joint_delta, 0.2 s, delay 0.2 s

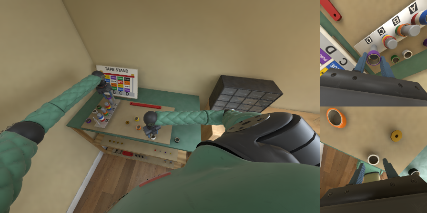R joints 22 47 -57 131 43 -98 67, 459 -168 888, 0 0 -100, 0 -100 0, 52. L joints 67 15 -76 63 66 -86 -132, 944 18 946, 0 0 -100, -5 100 0, 37. Torso joints 864. Base. Camera 132 -42 1618, 56 -32 -77, -50 -87 0

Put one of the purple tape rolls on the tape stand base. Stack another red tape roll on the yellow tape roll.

L474486494462482535483493 B500500500
